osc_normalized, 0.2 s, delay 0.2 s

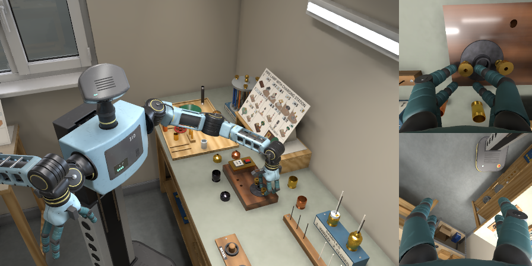R 271 -389 425, 0 0 -100, 0 100 0, 112, tips 19 -66 131, 19 66 131, -19 66 131, -19 -66 131. L 575 380 73, 0 0 -100, -74 67 0, 29, tips 19 22 131, 19 -23 131, -19 -22 131, -19 22 131. Base. Camera 854 -699 1175, -41 69 -59, 86 51 0

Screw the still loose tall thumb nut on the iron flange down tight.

[0.000, 0.000, 0.000, 0.000, 0.000, 0.000, -1.00, 0.000, 0.000, 0.000, 0.000, 0.000, 0.000, 0.000, 0.000, 0.000, 0.000, 0.000, 0.000, 0.000, 0.000, 0.000, 0.000, 0.000, 0.000, 0.48, 0.000, 0.000, 0.000, 0.000, 0.000, 0.000, 0.000, 0.000, 0.000, 0.000, 0.000, 0.000, 0.000, 0.000, 0.000]
